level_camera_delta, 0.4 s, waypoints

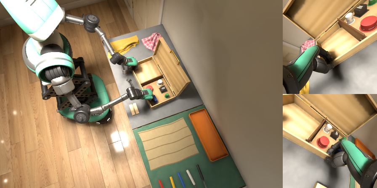R 39 1186 462, 0 100 1, 92 0 39, 1, tips 17 40 123, 24 55 126, 9 56 126, -10 42 56, -22 42 51. L -57 1187 679, 0 100 1, -92 0 -39, 1, tips 14 -36 125, 23 -52 124, 5 -51 124, -10 -43 56, -22 -41 51. Base. Camera 1230, 0 93 38, 100 0 0

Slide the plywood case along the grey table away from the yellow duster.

R520502466500505500499t499516493i497487495m496486493r500500500l501500501 L535498472499505499499t508474489i498507497m500505497r500500500l501501501 B500500500
